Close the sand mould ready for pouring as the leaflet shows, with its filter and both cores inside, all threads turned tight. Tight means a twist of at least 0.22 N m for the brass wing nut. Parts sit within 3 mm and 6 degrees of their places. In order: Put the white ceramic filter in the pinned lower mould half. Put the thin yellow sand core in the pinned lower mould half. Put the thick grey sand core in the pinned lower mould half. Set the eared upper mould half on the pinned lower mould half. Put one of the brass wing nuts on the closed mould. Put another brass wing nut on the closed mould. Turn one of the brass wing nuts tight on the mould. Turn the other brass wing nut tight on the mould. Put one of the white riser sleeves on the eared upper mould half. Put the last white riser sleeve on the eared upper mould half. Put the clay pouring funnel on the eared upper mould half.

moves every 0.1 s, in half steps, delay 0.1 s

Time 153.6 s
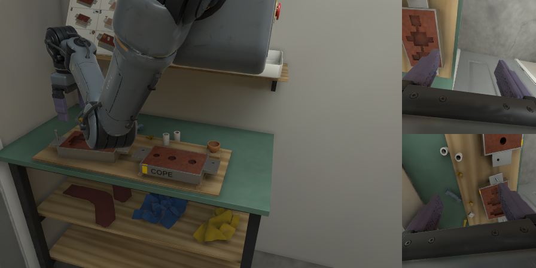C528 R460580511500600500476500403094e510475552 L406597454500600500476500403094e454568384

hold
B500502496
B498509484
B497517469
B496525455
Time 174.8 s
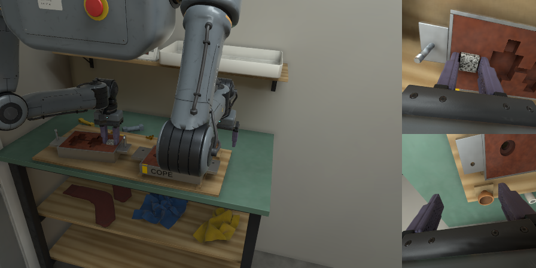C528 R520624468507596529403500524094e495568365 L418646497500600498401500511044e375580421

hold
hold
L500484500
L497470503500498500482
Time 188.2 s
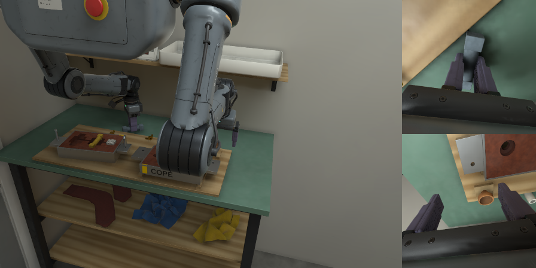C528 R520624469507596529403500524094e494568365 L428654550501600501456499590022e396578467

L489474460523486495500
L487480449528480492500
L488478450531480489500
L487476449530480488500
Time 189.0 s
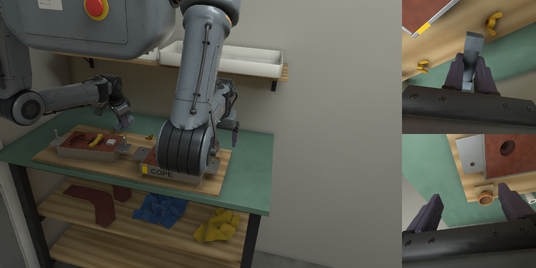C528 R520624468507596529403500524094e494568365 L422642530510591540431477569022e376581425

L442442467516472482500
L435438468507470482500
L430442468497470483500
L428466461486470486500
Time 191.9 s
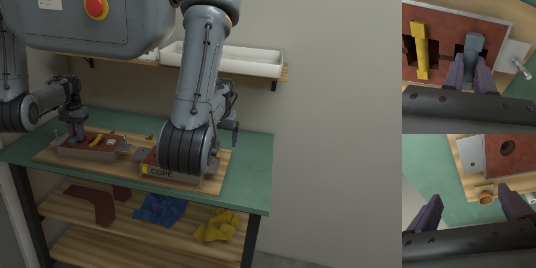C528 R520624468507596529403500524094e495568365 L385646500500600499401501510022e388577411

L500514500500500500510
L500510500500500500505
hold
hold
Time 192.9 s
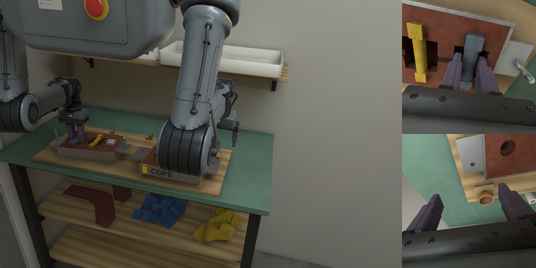C528 R519624468507596528403501523094e497568364 L384646500500600499401501510027e388578411

R495502489493484498500 L503444500500504500500
R490504490493484498500 L500446500500508500500
R492504491493482496500 L506458497500520500500
R495502489493482496500 L513470496500532500500
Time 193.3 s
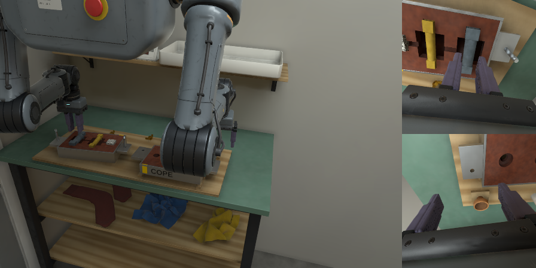C528 R518624466506597524401504510094e499568364 L385635500501600499402501518027e390577410

R492502489494484497500 L516476496500536500500
R490504490494484500500 L518480496500536500500
R493504490493484498500 L523486495500536500500
R490502490493484498500 L526490495500536500500
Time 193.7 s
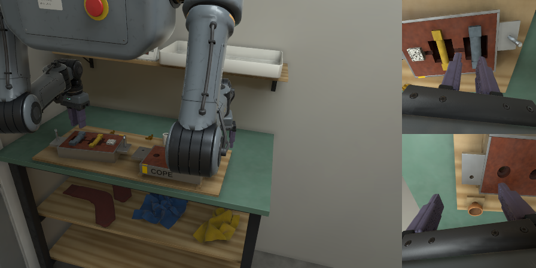C528 R516625463505598519400506495094e499568363 L390630499500600499412500548027e390577409

R493502490494482497500 L530492493500538497500e513498496
R490502490493484498500 L527494493500538497500e514498497
R492504489493484498500 L527498493500536500500e503498497
R492504491494482500500 L527498493500536500500
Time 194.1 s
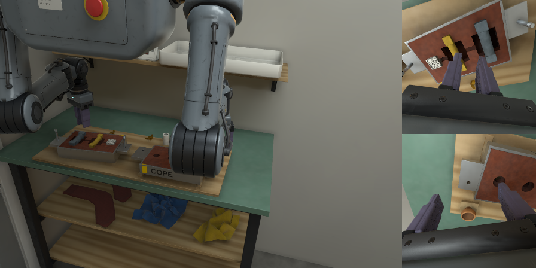C528 R514625461504599516402507484094e500568363 L396629498501600499427501568027e392576408

R492504489494484500500 L527500493500536500500
R492502489494484500500 L530500493500536500500
R495502489493484498500 L528500492500536500500
R492502491493484498500 L528498492500536500540
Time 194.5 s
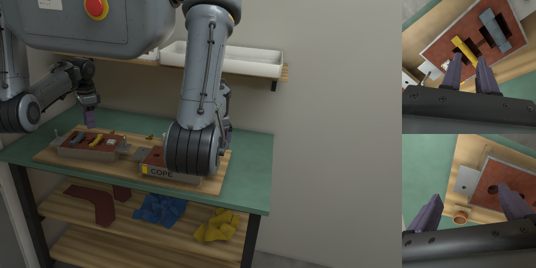C528 R513626459503599512404506471094e498568363 L402629496500600499448501586027e390576408

R492502491494482500500 L528500495501536499540
R492502489494482500500 L528500495501538499540
R492502489494484500500 L526500492500538500540
R493502490494484500500 L528500492499536499540
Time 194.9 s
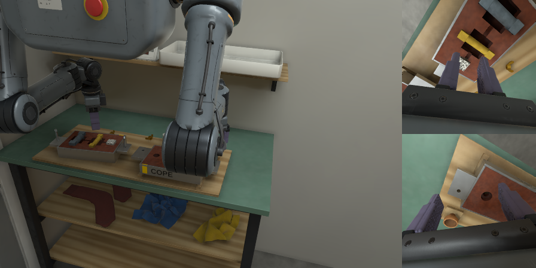C528 R511627457502600508409505459094e497568364 L408629494500600500475500597047e389576408

R490504490494484500500 L530500493499536499540
R490504490494482500500 L530498493500536500533
R493502490494482500500 L527498493500536500500
R492502489496484501500 L527498493500536500500
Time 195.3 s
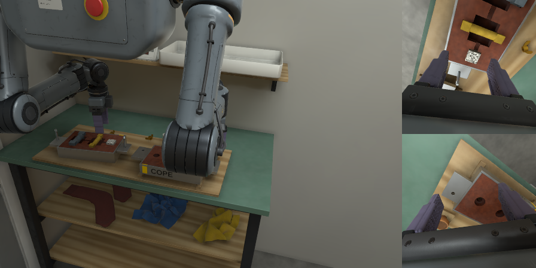C528 R509627454501600503416502445094e497568364 L415628492500600499506501600082e389577409

R493502490494484503500 L530500493500536500500
R492502491493484501500 L528500492500538500500
R496502496497490500500 L527500493500536500500
R500500497 L530500493500536500500
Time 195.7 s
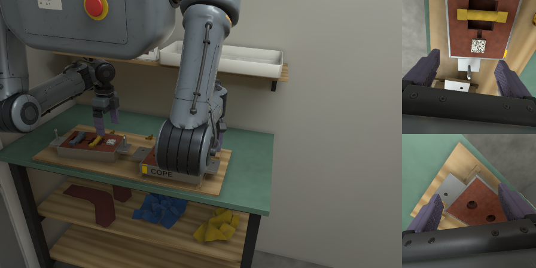C528 R508628453500600500422500438094e494568364 L420628491500600500530500595094e389577411

L528500492500536500500
L527498493500536500500
L527498493500536500500
L528500495500536497500
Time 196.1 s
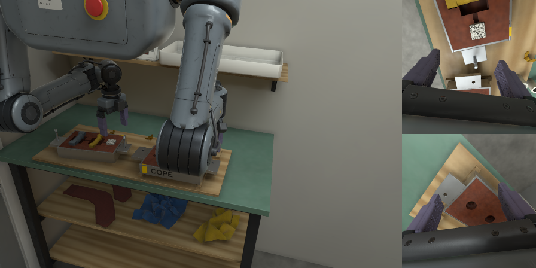C528 R508628453500600500422500438094e494568364 L427628489500600500558500581094e389578413

L530500493499536499500
L527500493500534500500
L516498496500522500500
hold
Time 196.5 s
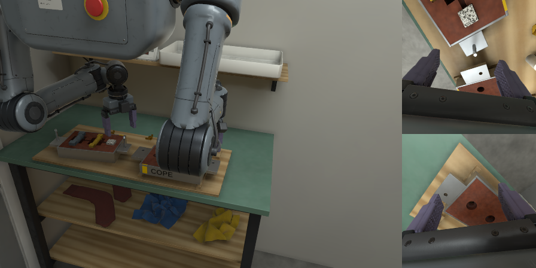C528 R508628453500600500422500438094e494568364 L431628488500600500573500568094e391578414

hold
hold
B500500498
B499502492
B499505484
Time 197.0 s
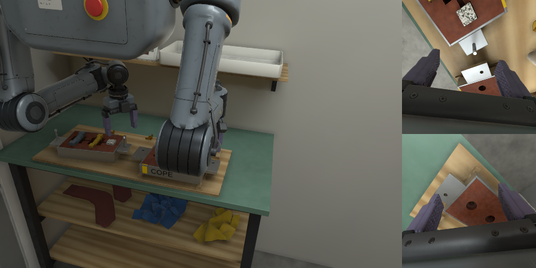C528 R508628452500600500421500439094e493568363 L432628488500600499574500567094e391578414

B499509476
B499512467
B498514459
B498517452
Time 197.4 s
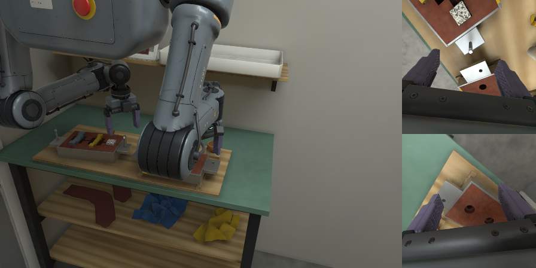C528 R506628446500600500415500447094e483568360 L434628490500600499580500560094e386578420

B498519446
L499500501 B498521440
B498523434
B498525429
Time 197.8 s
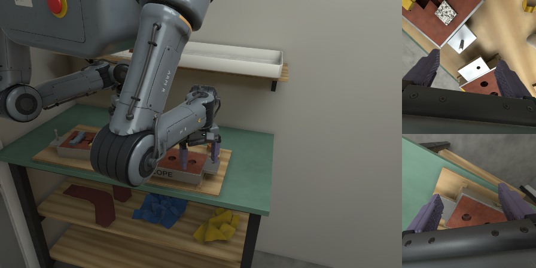C528 R501628435500600500406500465094e463568355 L439628492500600499591500542094e379578432

B498526425
B498527423
B498527421
B497528419
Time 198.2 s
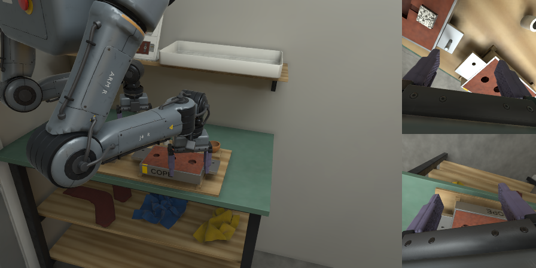C528 R492628423500600501401500489094e437568355 L446628493500600500598501519094e373578449

B497528418
B498528419
B498528420
B498527423
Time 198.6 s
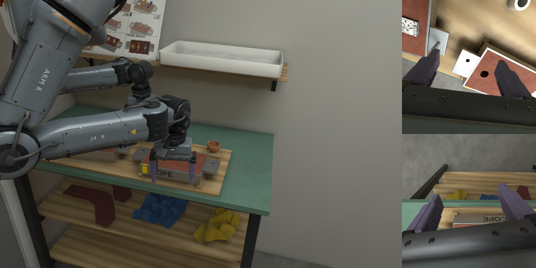C528 R482628415500600501401500511094e410568361 L452628493500600500600500498094e371578468

B498526426
B498524430
B498523435
B498521441
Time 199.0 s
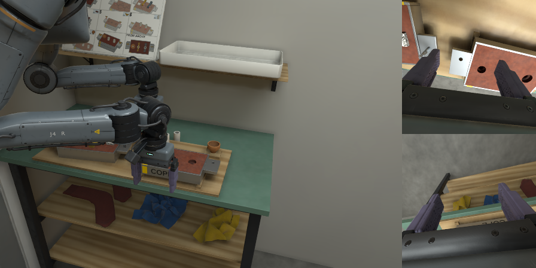C528 R470628409500600501405500532094e388568371 L458628492499600500597501476094e374578485

B498519447
B498516453
B498513460
B498511468
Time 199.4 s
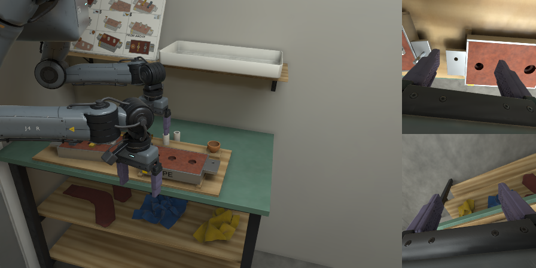C528 R461628406500600500411500545094e375568381 L462628490499600500593501462094e377578495

B499508476
B500505485
B500502493
hold
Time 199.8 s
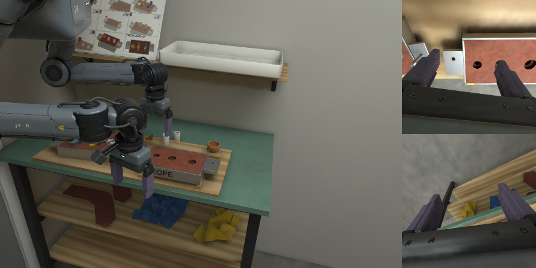C528 R459628406500600500413500550094e371568385 L463628489499600500590500457094e379578499

hold
hold
R497504525500512500500 L520506492500514500500
R494510551500524500500 L540510481500530500500
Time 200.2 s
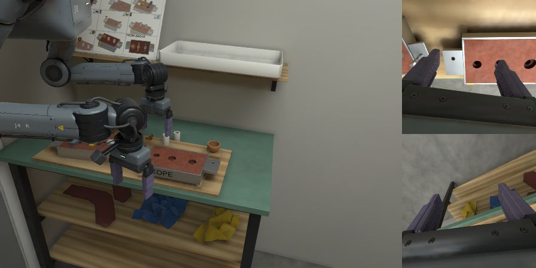C528 R458628408500600500415500553094e372568382 L464629489499600500589501454094e381579499

R495514564500532500500 L553512477500536500500
R492514569500536500500 L551514478500536500500
R489514575500536500500 L550514479500536500500
R489514575503536500500 L550514477499536499500
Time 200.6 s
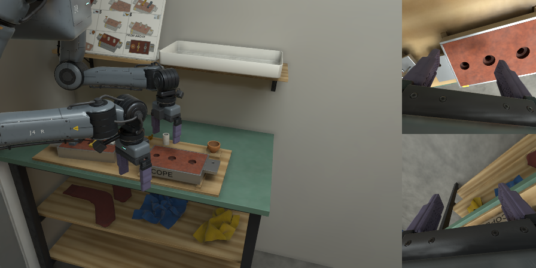C528 R456631422500600499431501573094e385572368 L475632483499600500573501431094e393581499

R489516575503536500500 L550514477499536499500
R490516576501536501500 L548514478500538500500
R493514573500536500500 L553512477500538500500
R490514573500536500500 L553512477499536499500
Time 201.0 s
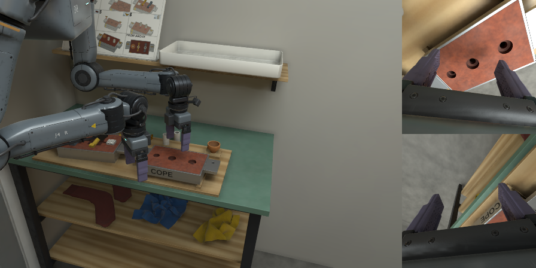C528 R454635440501600499457501590094e399577367 L488635477499600500547500412094e407581500

R489516572501536501500 L550514477499536499500
R489514575503536500500 L548514478500536500500
R489514575503536500500 L550512479500536500500
R492514575501536501500 L553512477499536499500
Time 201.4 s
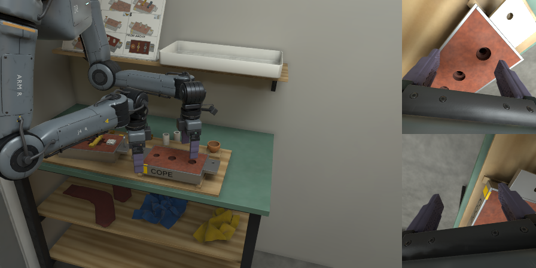C528 R452638457500600500484500599094e410580374 L499638472499600500521500402094e421579503

R490514573500536500500 L550514477499536499500
R490514573500534500500 L550514477499538499500
R491514571500534500500 L551512475500538500500
R489512569501534501500 L550512477500536500500
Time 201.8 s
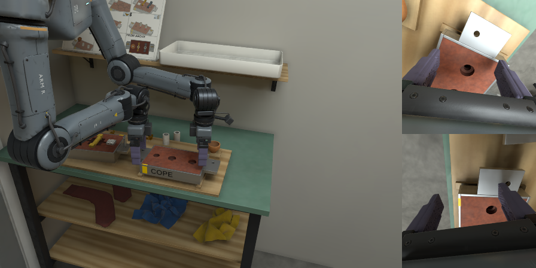C528 R450641471500600499507501600094e418582387 L509641468500600501496501400094e438574507

R492510558501528501500 L546512478499532499500
R494508545501522499500 L537510484499528499500
R497506525501512499500 L523504489499516499500
L509500494
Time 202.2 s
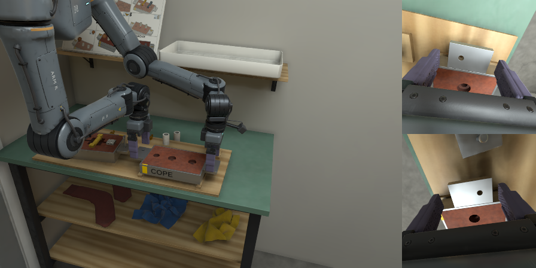C528 R450643481500600500524500597094e421582395 L517643464500600500476500403094e449568508

hold
L499500501500500500500
hold
L500500500
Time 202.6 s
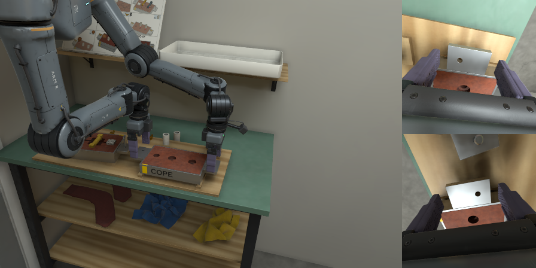C528 R449643481500600500524500597094e420582395 L517643464500600500476500403094e449568508

R500502500 L500502500
R500512500 L500512500
R500522500 L500524500
R499526499 L500528500499500501500
